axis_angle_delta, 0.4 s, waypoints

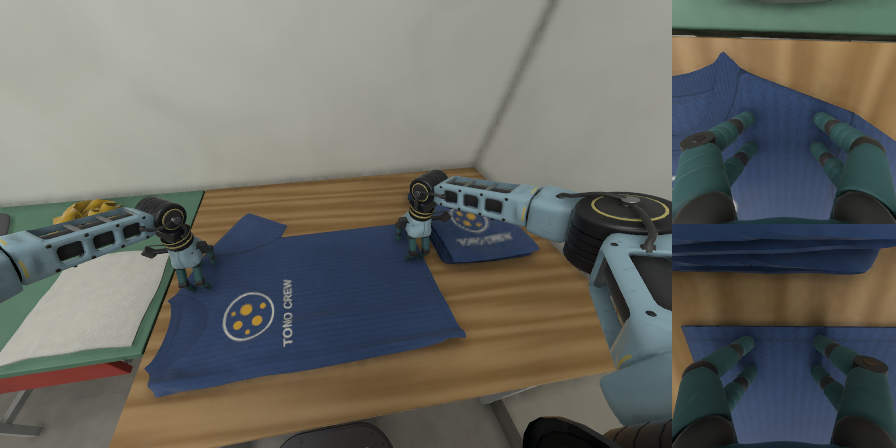R 554 -293 17, 0 0 -100, -100 -2 0, 61, tips 19 -38 131, 19 39 131, -19 38 131, -19 -39 131. L 540 293 18, 0 0 -100, 100 2 0, 61, tips 18 39 131, 19 -39 131, -19 -38 131, -19 38 131. Base. Camera 135 -12 576, 69 -10 -71, -14 -99 0

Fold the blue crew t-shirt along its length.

right position: 0.0 0.0 -0.4; rotation: -0.02 -0.29 0.96 0.6; gripper: 6.1; thumb: 0.0 0.0 0.0; index: 0.0 0.0 0.0; middle: 0.0 0.0 0.0; ring: 0.0 0.0 0.0
left position: 0.0 0.0 -0.6; rotation: 0.00 -0.21 0.98 0.5; gripper: 6.2; thumb: 0.0 0.1 0.0; index: 0.0 0.0 0.0; middle: 0.0 0.0 0.0; ring: 0.0 0.0 0.0
base: 0.0 0.0 0.0
